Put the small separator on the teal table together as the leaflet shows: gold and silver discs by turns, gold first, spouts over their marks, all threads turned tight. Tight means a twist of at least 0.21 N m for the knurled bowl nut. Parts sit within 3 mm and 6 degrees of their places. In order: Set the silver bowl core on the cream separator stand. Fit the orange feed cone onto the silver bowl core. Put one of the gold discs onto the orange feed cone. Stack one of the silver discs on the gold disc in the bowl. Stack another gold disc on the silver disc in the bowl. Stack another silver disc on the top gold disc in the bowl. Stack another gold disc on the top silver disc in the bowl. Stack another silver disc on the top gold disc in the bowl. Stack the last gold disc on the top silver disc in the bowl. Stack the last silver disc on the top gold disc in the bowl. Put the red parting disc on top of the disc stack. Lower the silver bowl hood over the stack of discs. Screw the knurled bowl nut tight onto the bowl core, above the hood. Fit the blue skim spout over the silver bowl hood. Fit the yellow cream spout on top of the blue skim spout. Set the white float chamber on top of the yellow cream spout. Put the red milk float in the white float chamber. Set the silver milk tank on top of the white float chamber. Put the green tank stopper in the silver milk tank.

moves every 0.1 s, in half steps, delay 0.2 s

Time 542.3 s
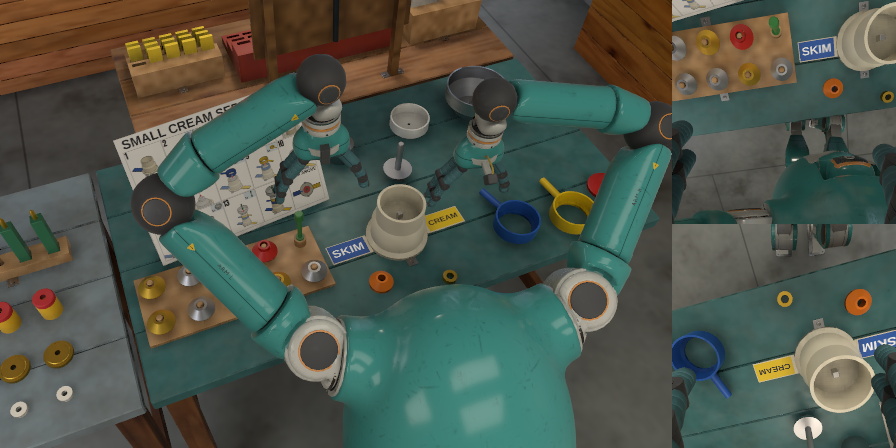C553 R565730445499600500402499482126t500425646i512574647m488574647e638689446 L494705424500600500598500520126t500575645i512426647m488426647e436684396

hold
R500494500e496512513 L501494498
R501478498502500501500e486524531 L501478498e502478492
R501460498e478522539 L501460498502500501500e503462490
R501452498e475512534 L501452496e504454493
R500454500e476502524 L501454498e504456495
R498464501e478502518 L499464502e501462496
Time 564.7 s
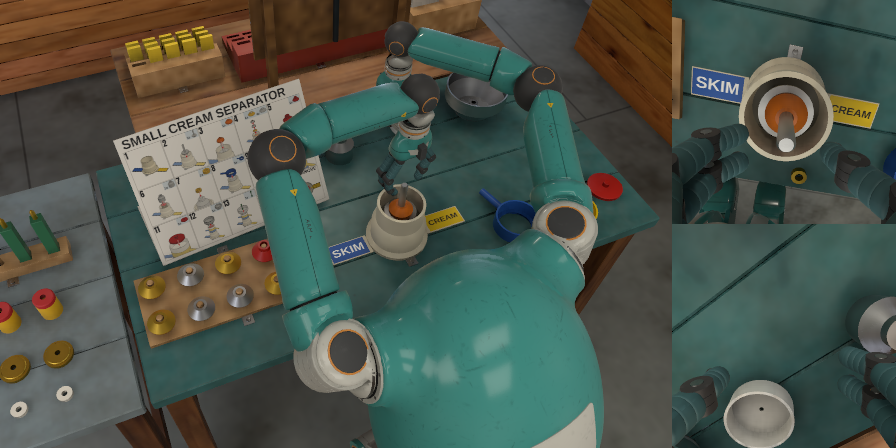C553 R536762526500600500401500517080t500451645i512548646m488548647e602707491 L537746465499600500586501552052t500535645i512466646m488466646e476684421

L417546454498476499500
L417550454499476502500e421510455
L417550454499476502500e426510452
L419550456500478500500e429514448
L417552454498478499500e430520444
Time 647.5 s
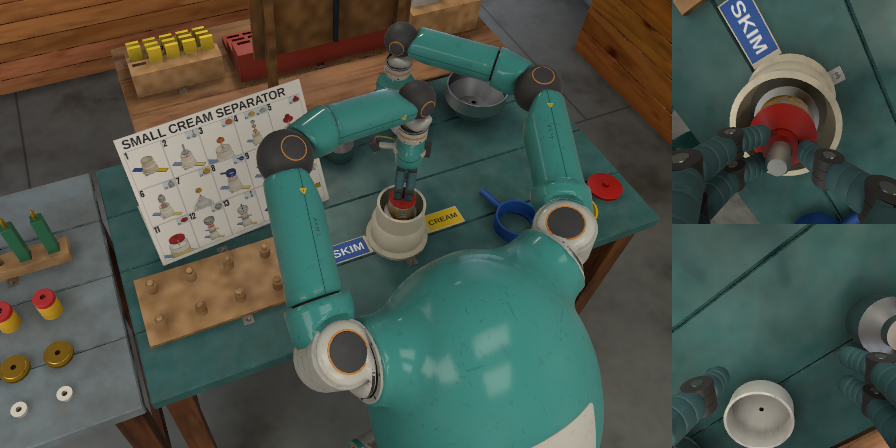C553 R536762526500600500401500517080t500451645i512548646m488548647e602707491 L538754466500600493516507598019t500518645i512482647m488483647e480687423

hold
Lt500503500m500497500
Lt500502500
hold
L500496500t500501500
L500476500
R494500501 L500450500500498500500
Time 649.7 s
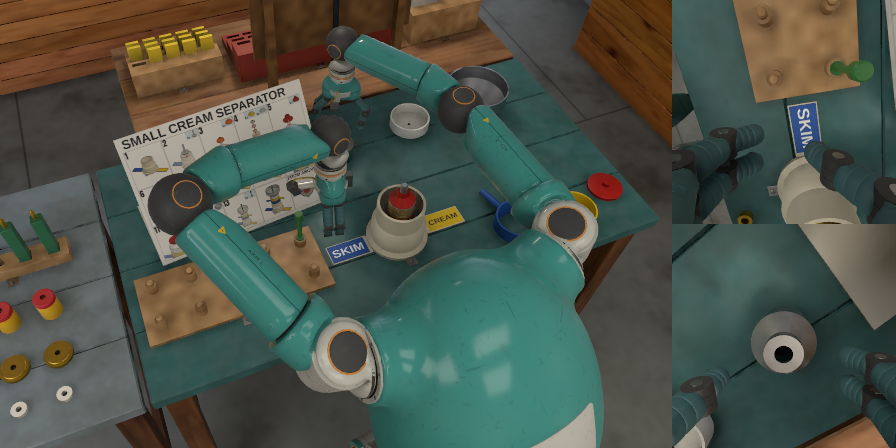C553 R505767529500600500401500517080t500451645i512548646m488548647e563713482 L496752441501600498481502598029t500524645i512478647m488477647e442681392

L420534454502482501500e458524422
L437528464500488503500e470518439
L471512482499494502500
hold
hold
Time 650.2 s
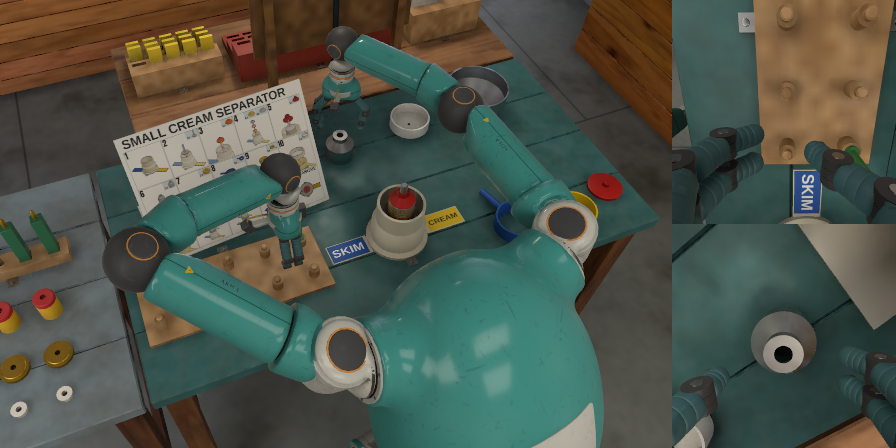C553 R505767529500600500401500517080t500451645i512548646m488548647e563713482 L475761429500600500466500594029t500524645i512478647m488477647e429687372

hold
R501530498 Lt500504500i500495500m500496500
R501558498
R501568498 Lm500496500
R500560497499498502500 Lt500502500
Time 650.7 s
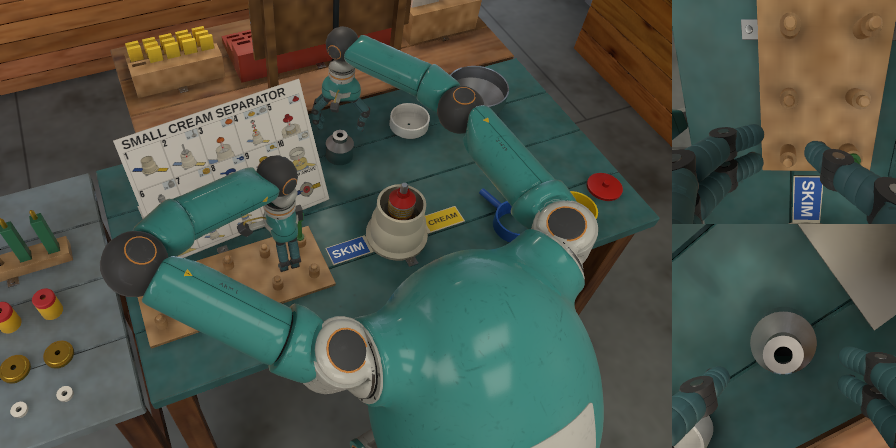C553 R505769529500600500401500517080t500451645i512548646m488548647e564715483 L475762428500600500465500594031t500524645i512477647m488477647e429687372

R501546498
R501528498e502508501
R501514498
hold
hold
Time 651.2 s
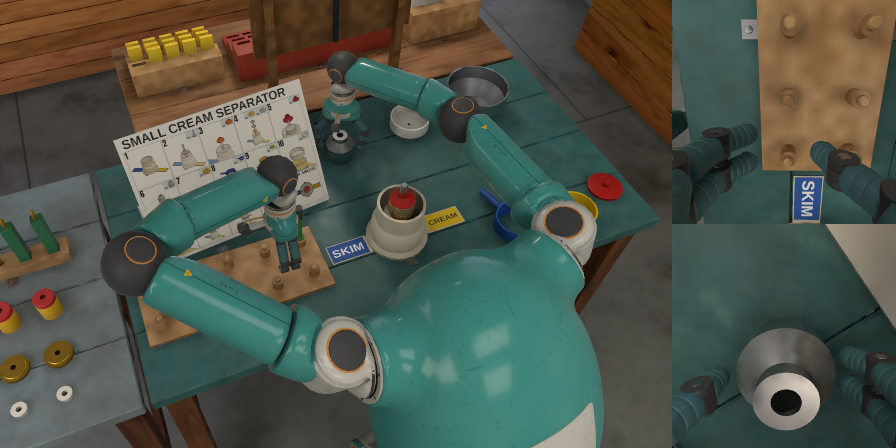C553 R506784528500600499401500516080t500451645i512548646m488548647e565722484 L475762428500600500465500594038t500528645i512473647m488473647e429687372

hold
Rt500506500i500496500m500496500
Rt500512500i500488500m500488500
hold
Rt500504500i500497500m500497500
Rt500508499i500494499m500495499
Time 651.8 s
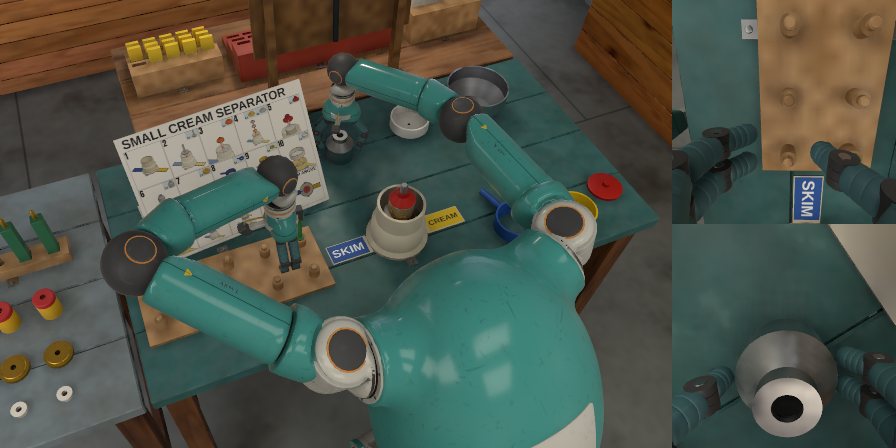C553 R506784528500600500401500516070t500456645i512544646m488544647e565722484 L475762428500600500465500594038t500528645i512473647m488473647e429687372

Rt500515498i500489499m500491499
R500494500t500516498i500488499m500489499
R500470497t500518497i500485498m500486498
R504442491t500518497
R514426471
R528424448
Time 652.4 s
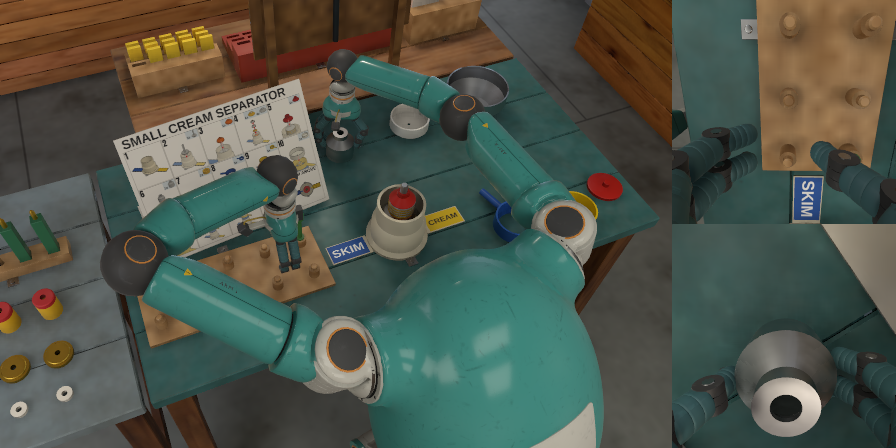C553 R506780528500600500401500516063t500460645i512541646m488540647e566720484 L475762428500600500465500594038t500528645i512473647m488473647e429687372

R535424439e569448521
R534422436e561448512
R533424435e554450504
R533422435
R533422437
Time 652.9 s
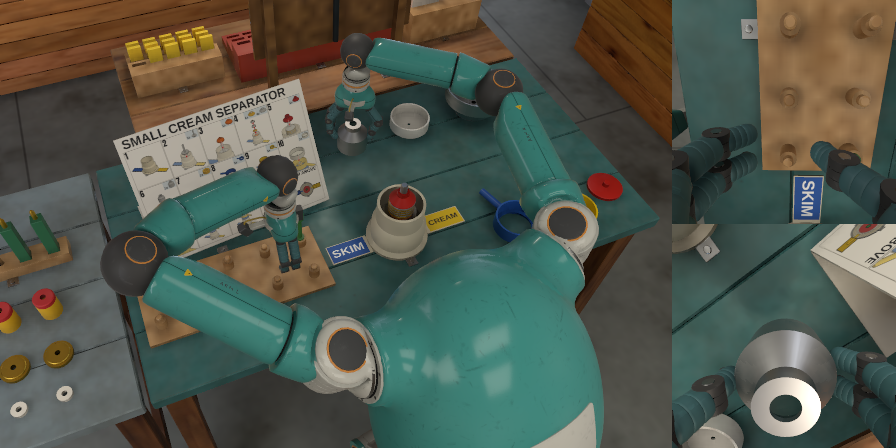C553 R513759513500600500401499516063t500460645i512540646m488540646e582708489 L475762428500600500465500594038t500528645i512473647m488473647e429687372

R531422436
R531424436
R533426435
R536436430
R539450422e535466489
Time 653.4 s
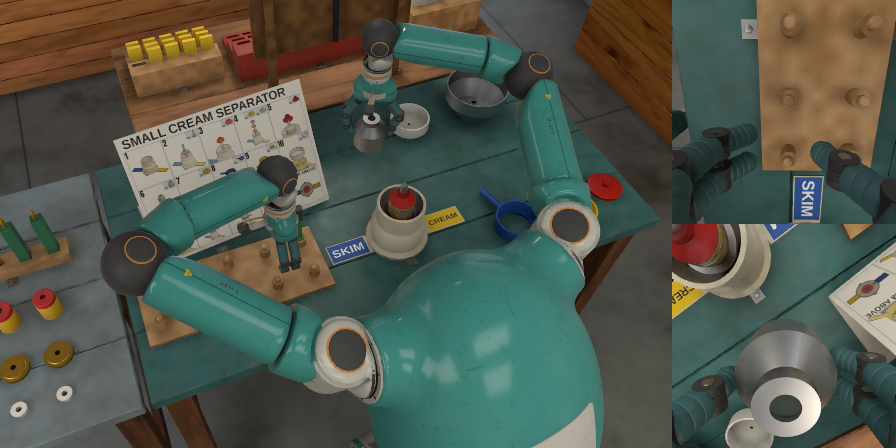C553 R522738496499600500401499516063t500460645i512540646m488540646e594696488 L475762428500600500465500594038t500528645i512473647m488473647e429687372

R542478415e534474490
R545502411e538490495
R543526413498502499500e537496497
R541540423
R524528453
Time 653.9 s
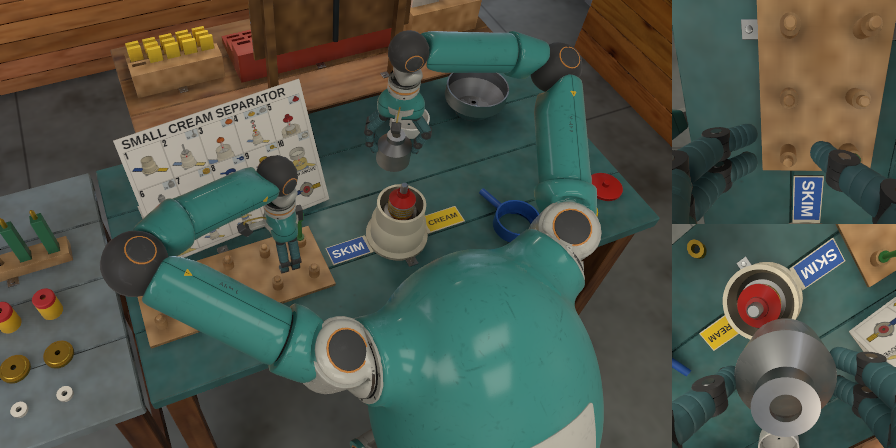C553 R532731476499600500401499516063t500460645i512540646m488540646e604689486 L475762428500600500465500594038t500528645i512473647m488473647e429687372

R506510485
hold
hold
R503522500
R506546502
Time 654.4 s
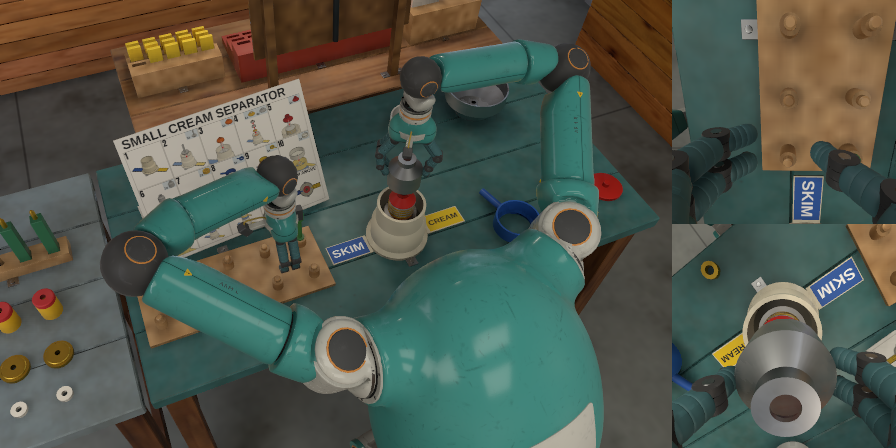C553 R537736465500600500401500517063t500460645i512540646m488540646e608689485 L475762428500600500465500594038t500528645i512473647m488473647e429687372

R503560502
R502564501
R500556500
R500544500
R501536498
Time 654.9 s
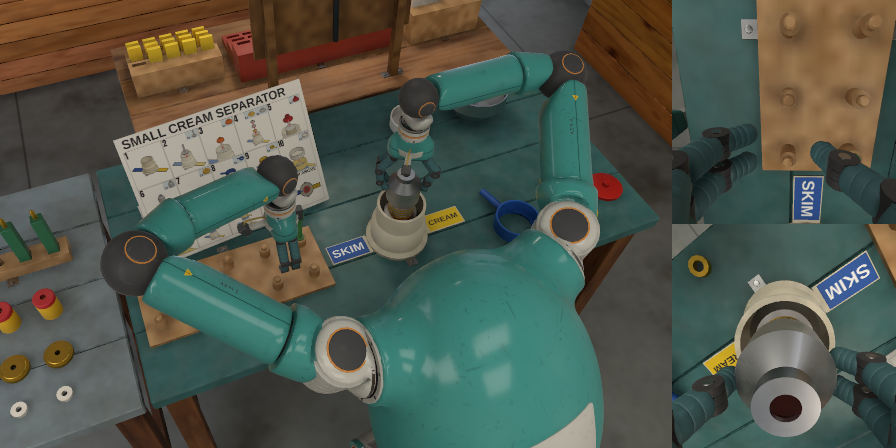C553 R538750465500600500401500517063t500460645i512540646m488540646e609695487 L475762428500600500465500594038t500528645i512473647m488473647e429687372

R501530498
R500526500
R500522500
R500514500
hold
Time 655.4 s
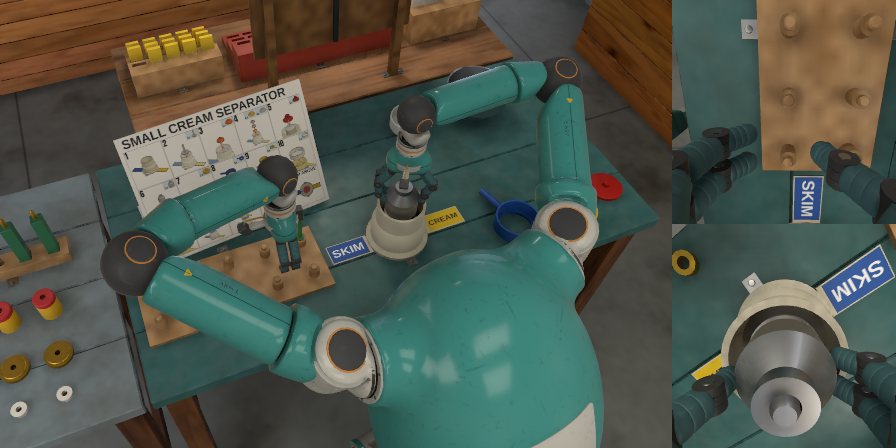C553 R538759465500600500401500517063t500460645i512540646m488540646e609700489 L475762428500600500465500594038t500528645i512473647m488473647e429687372

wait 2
Rt500509499i500492500m500493500
R500498500t500501500i500499500m500499500
R500496500t500498500i500501500m500501500
R500492500t500497500i500503500m500503500 L507498500
R500474500t500497500i500504500m500504500e504482495 L544492505500498500500
R500450500t500492500i500508500m500508500e504468491 L586484508500496500500
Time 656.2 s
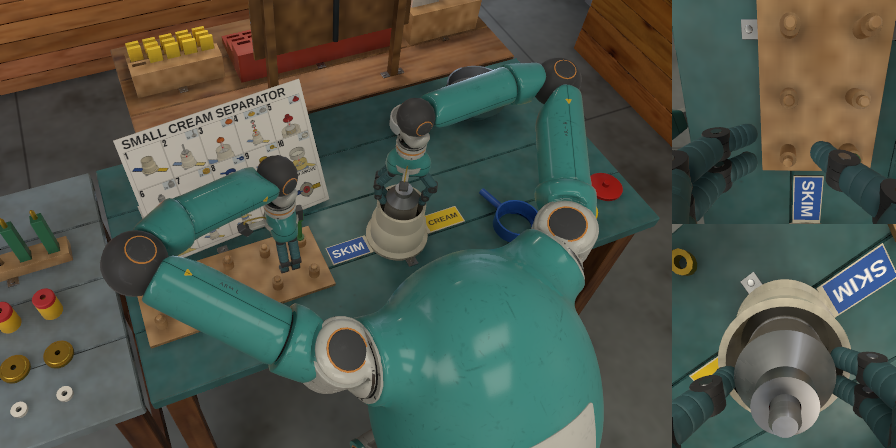C553 R538760465500600500401500517067t500458646i512542647m488541647e609701489 L475762428500600500465500594038t500528645i512473647m488473647e429687372

R502428501t500485500i500515500m500515500 L603480508500496500500
R505420506497498500500t500478500i500521500m500520500 L606480508500494500500
R526444532492500501500i500517500m500518500 L606478508500494500500
R552480558484500501500 L603480508501494498500e569466565
R570504571482500501500t500496499 L605480509501494498500
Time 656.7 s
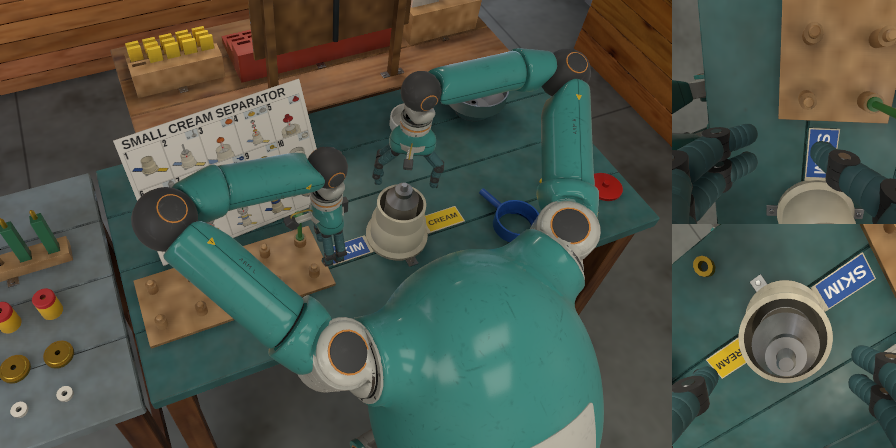C553 R539744466499600498401500516105t500438646i512561647m488560647e610694487 L499757430499600500461500592038t500528645i512473647m488473647e439681387

R575516570483500503500t500498500 L606480510500496500500
R582526554483500503500 L606484508498496499500
R585534537483500503500 L606490508500494497500
R589542517484500501500 L606500508501494498500
R589546503486500502500 L606512508500496500500e599490545
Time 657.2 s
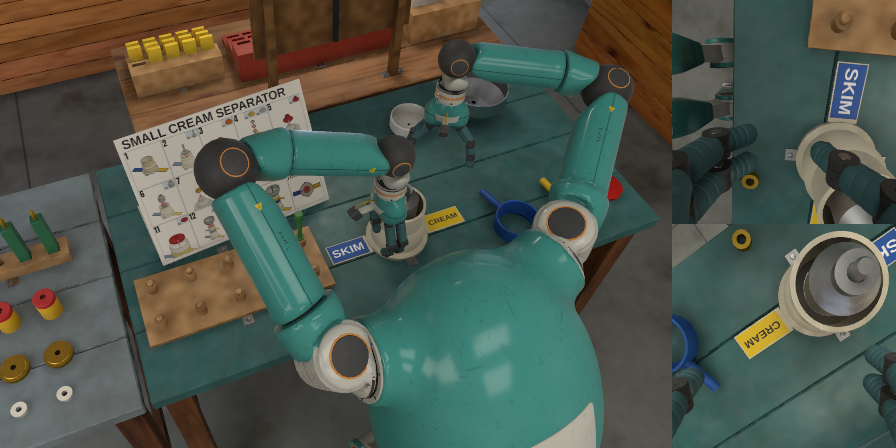C553 R559747482497598482401500516119t500431646i512567647m488567647e632699483 L528752433499600500457500590038t500528645i512473647m488473647e460673404

R586548493485502504500 L600528508500496500500
R587550489483502503500 L596542508501494498500
R588552487482500501500 L587558506501494498500
R588550487484500501500 L575570505501494498500
R587550486484500501500 L554586504501494498500
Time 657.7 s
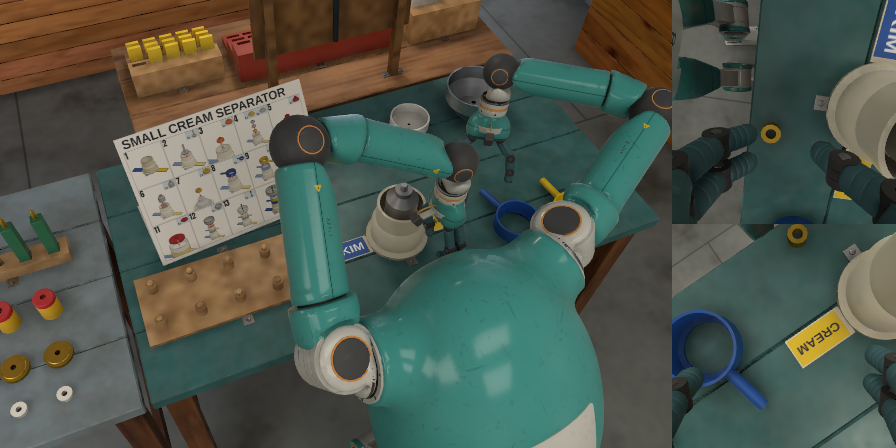C553 R581759482494595469401500517119t500431646i512567647m488567647e653702471 L553758435499600500453500588038t500528645i512473647m488473647e486673417

R584550487483500503500 L530590502501496498500
R585552488483500503500 L513558499
R580548489486500502500 L503518500
R550528492492500501500
hold
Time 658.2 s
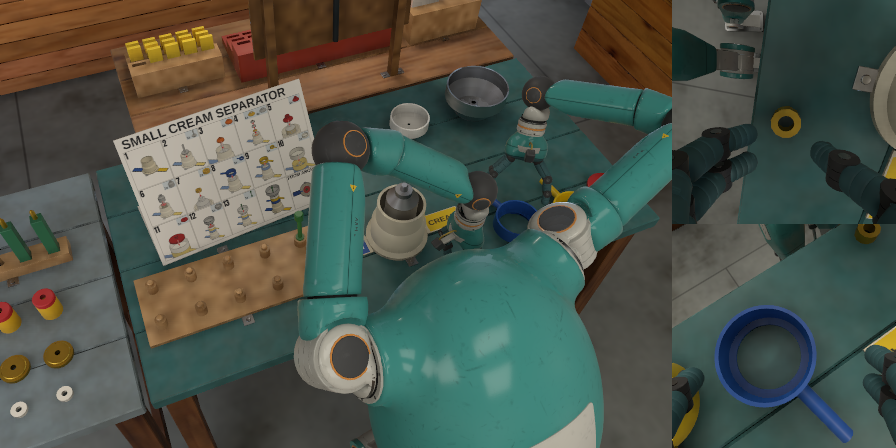C553 R605773478492588454401500517119t500431646i512567647m488567647e664700458 L566778436500600500449500586038t500528645i512473647m488473647e502683424

hold
hold
R500500500 L500500500
L500502500500498500500
L497516500500486500500
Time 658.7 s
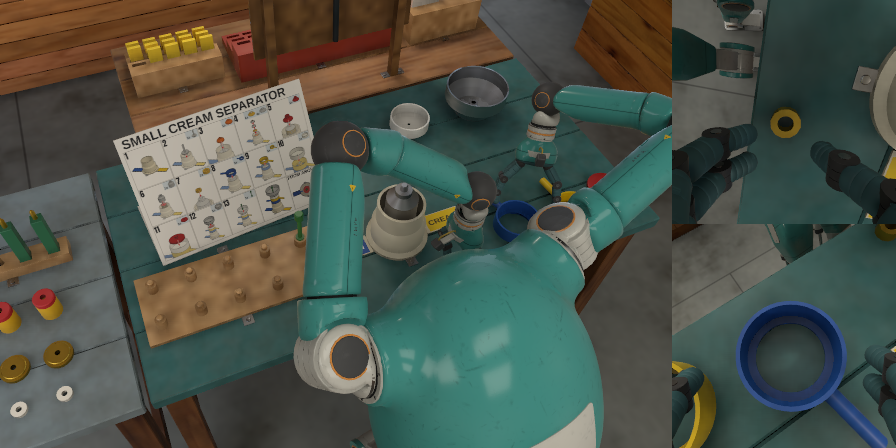C553 R612776477491587451401500517119t500431646i512567647m488567647e665700456 L566778436500600500449500586038t500528645i512473647m488473647e502683424

L496532502499476502500
L496544502499478502500
L496550502500482500500
L497542500
L500530500
